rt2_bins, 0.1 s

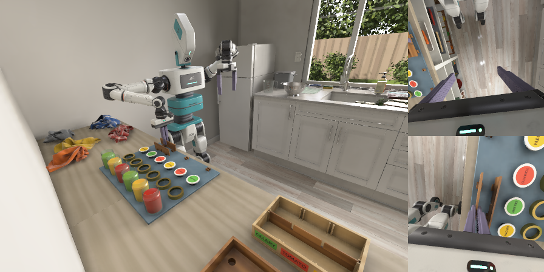R 299 -379 913, 0 0 -100, 2 -100 0, 4. L 472 22 1181, 0 0 -100, 0 100 0, 128. Base. Camera 1252 -901 1419, -68 60 -42, 69 72 -7

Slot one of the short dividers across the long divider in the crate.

0 132 127 143 128 128 121 254 128 128 128 128 128 128 0 128 128 128
